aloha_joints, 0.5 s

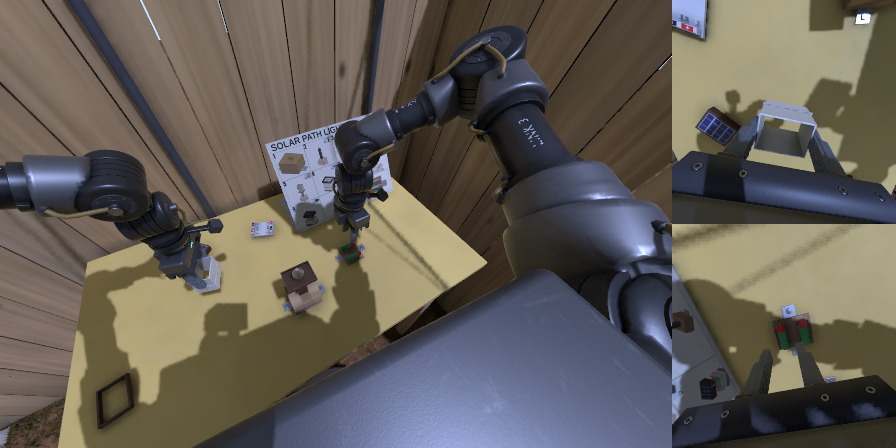R joints 106 29 -126 113 -59 2 75, 477 -229 87, 0 0 -100, -100 -10 0, 34. L joints 107 20 -122 108 -60 7 -105, 498 169 115, 1 0 -100, -98 17 -1, 64. Torso joints 781. Base. Camera 120 -30 622, 58 -25 -77, -40 -92 0
[1.875, 0.351, -2.135, 1.884, -1.052, 0.130, -1.828, 0.58, 1.845, 0.498, -2.202, 1.970, -1.022, 0.041, 1.310, 0.31, 0.781, 0.000, 0.000, 0.000]

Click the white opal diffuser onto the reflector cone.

[2.066, 0.137, -2.030, 1.914, -1.050, 0.332, -2.303, 0.49, 1.844, 0.499, -2.202, 1.970, -1.021, 0.039, 1.309, 0.31, 0.782, 0.000, 0.000, 0.000]
